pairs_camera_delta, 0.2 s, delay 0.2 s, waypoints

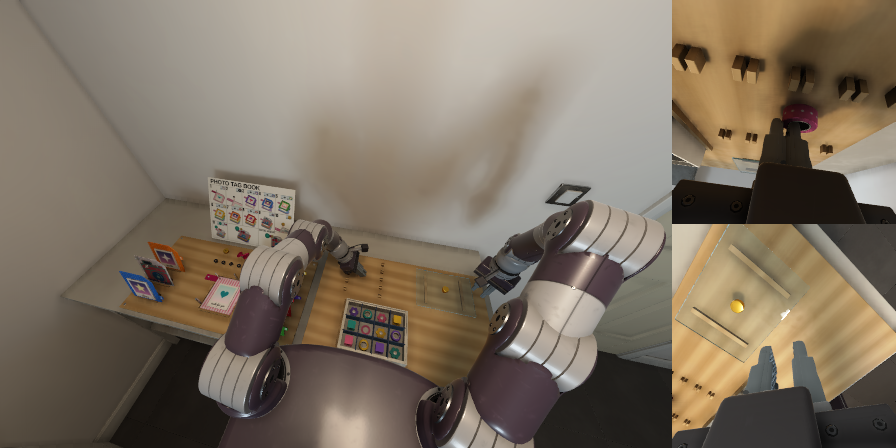R 465 211 730, 0 66 75, 61 59 -53, 20. L 109 204 949, 56 63 53, 21 -73 65, 4. Base. Camera 1709, 0 -67 -74

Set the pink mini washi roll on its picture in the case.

R: position x=+0 y=+0 z=+0 | L: position x=+0 y=+1 z=+0 rotation rx=+0.1 ry=+0.3 rz=+0.1 grip=-1 | base forward=+0 left=+1 turn_left=+0.0
